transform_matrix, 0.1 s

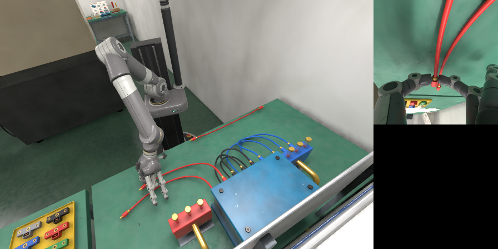R 619 -112 43, 33 -34 -88, 82 57 9, 10, tips 0 -20 158, 30 119 162, 0 14 160, -30 119 162. Base. Camera 1047 119 811, -72 3 -70, 16 98 -12
matrix: -0.474 0.816 0.332 0.619 0.749 0.572 -0.335 -0.112 -0.463 0.089 -0.882 0.043; gripper: 0.010; thumb: 0.000 -0.020 0.158; index: 0.030 0.119 0.162; middle: 0.000 0.014 0.160; ring: -0.030 0.119 0.162
base: 0.000 0.000 0.000

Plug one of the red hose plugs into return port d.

matrix: -0.589 0.678 0.439 0.631 0.660 0.717 -0.223 -0.081 -0.466 0.158 -0.870 0.051; gripper: 0.000; thumb: 0.000 -0.014 0.155; index: 0.030 0.117 0.163; middle: 0.000 0.005 0.156; ring: -0.030 0.118 0.163
